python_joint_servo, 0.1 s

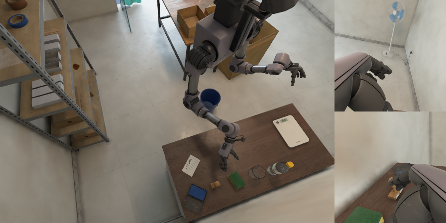R joints 3 8 106 142 71 -68, 549 -344 931, 74 -9 -67, -7 -100 5, 96, tips 15 -12 123, 26 105 124, 5 106 125, -11 40 66, -27 37 60. L joints 0 -2 132 -35 -87 91, 448 362 1089, 71 -7 -70, -4 -100 5, 96, tips 15 12 123, 26 -105 124, 5 -106 125, -16 -106 122, -40 -102 103. Torso joints 532. Base. Camera 481 -782 2093, -36 28 -89, 63 78 -1
right.servo_j([0.054, 0.145, 1.851, 2.470, 1.239, -1.180])
right.gripper.move(0.096)
right.move_thumb(0.015, -0.012, 0.123)
right.move_index(0.026, 0.105, 0.124)
right.move_middle(0.005, 0.106, 0.125)
right.move_ring(-0.011, 0.040, 0.066)
right.move_little(-0.027, 0.037, 0.060)
left.servo_j([0.003, -0.033, 2.307, -0.604, -1.524, 1.585])
left.gripper.move(0.096)
left.move_thumb(0.015, 0.012, 0.123)
left.move_index(0.026, -0.105, 0.124)
left.move_middle(0.005, -0.106, 0.125)
left.move_ring(-0.016, -0.106, 0.122)
left.move_little(-0.040, -0.102, 0.103)
torso.move(0.532)
base.move(0.000, 0.000, 0.000)

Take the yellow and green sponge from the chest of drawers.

right.servo_j([0.105, 0.121, 1.742, 2.417, 1.194, -1.120])
right.move_middle(0.005, 0.105, 0.125)
left.servo_j([0.005, -0.032, 2.305, -0.603, -1.523, 1.587])
